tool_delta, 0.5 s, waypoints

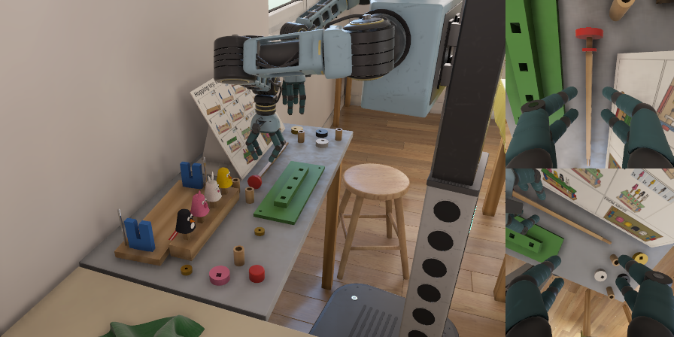R 116 462 1291, 0 100 -1, -10 1 99, 79, tips 19 -47 131, 19 47 131, -19 47 131, -19 -47 131. L 22 567 1150, -2 100 -5, -93 0 36, 33, tips 19 25 131, 19 -25 131, -19 -25 131, -19 25 131. Base. Camera 631, -1 47 88, 100 3 0

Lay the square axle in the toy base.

R500500500500500500499t500499500i500500500m500500500r500499500 L502499540500499500492t500495500i500504500m500506500r500495500 B500500500
